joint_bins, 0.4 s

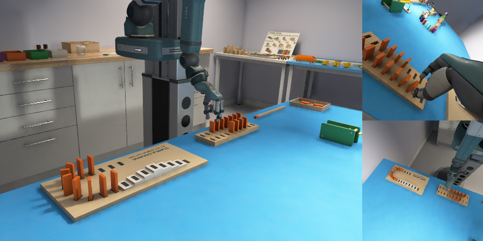R joints -89 51 133 -41 1, 50 420 78, -1 2 -100, 2 100 2, 18, tips 15 24 125, 15 70 125, 6 43 74. Torso joints 722. Base. Camera 928 1127 433, -67 -67 -31, -71 70 2

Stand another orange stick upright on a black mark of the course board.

128 139 123 123 128 47 128 128 128 128 128 128 128 128 128 128 128 128 128
